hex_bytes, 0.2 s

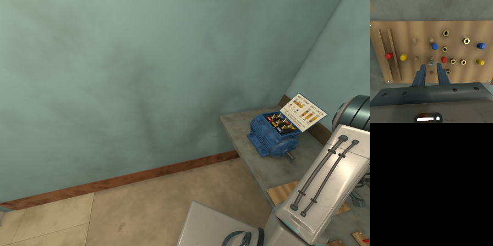R 601 713 229, 0 100 0, -95 -1 -32, 25. Base. Camera 749, 0 73 69, 100 0 0

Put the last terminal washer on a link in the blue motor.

803802884800800800C5C800800800
